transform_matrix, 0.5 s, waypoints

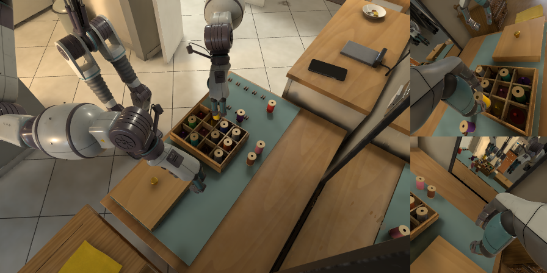R 797 -295 182, -1 0 -100, 98 17 -1, 42, tips 21 27 153, 30 89 154, 6 89 154. L 692 4 142, 0 0 -100, -71 71 0, 23, tips 21 -35 154, 30 -79 155, 5 -79 155. Camera 1025 -485 899, -32 41 -85, 79 61 -1
right matrix: -0.173 0.985 -0.013 0.797 0.985 0.173 0.002 -0.295 0.005 -0.012 -1.000 0.182; gripper: 0.042; thumb: 0.021 0.027 0.153; index: 0.030 0.089 0.154; middle: 0.006 0.089 0.154
left matrix: -0.707 -0.707 -0.001 0.692 -0.707 0.707 0.001 0.004 0.000 0.001 -1.000 0.142; gripper: 0.023; thumb: 0.021 -0.035 0.154; index: 0.030 -0.079 0.155; middle: 0.005 -0.079 0.155

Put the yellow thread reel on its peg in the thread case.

right matrix: -0.173 0.985 -0.013 0.797 0.985 0.173 0.002 -0.295 0.004 -0.013 -1.000 0.182; thumb: 0.022 0.027 0.153; middle: 0.006 0.090 0.154
left matrix: -0.708 -0.706 -0.009 0.677 -0.706 0.708 0.002 -0.002 0.005 0.008 -1.000 0.136; gripper: 0.008; thumb: 0.021 -0.043 0.153; index: 0.029 -0.075 0.154; middle: 0.006 -0.076 0.154
